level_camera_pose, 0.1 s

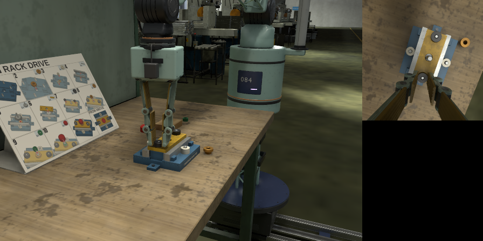R -57 317 874, 0 100 0, 97 0 -24, 25. Base. Camera 401, 0 30 96, 100 -1 0
R486579468500600500597500476025 B500500500

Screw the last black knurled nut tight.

R486579468500600500597500476036
